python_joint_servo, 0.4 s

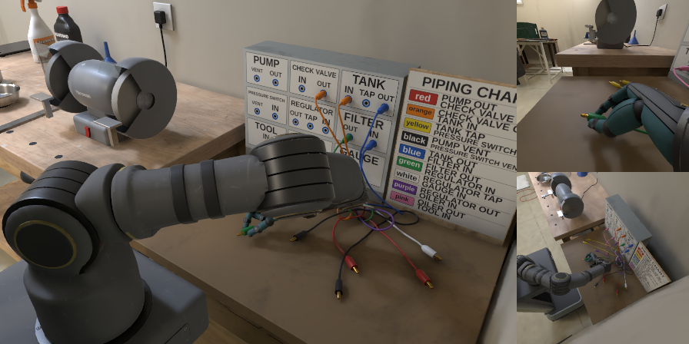R joints 56 76 51 83 -4 76 -68, 402 -2 26, -62 34 -70, 40 91 10, 2, tips 16 28 104, 15 48 105, 6 37 53. Torso joints 543. Base. Camera -118 -407 550, 69 51 -51, 59 -81 -1
arm.servo_j([0.986, 1.329, 0.892, 1.448, -0.078, 1.319, -1.182])
arm.gripper.move(0.002)
arm.move_thumb(0.016, 0.028, 0.104)
arm.move_index(0.015, 0.048, 0.105)
arm.move_middle(0.006, 0.037, 0.053)
torso.move(0.543)
base.move(0.000, 0.000, 0.000)

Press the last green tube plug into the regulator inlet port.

arm.servo_j([1.105, 1.165, 1.002, 1.537, 0.078, 1.145, -0.963])
arm.gripper.move(0.000)
arm.move_thumb(0.017, 0.036, 0.102)
arm.move_index(0.014, 0.040, 0.103)
arm.move_middle(0.006, 0.038, 0.053)
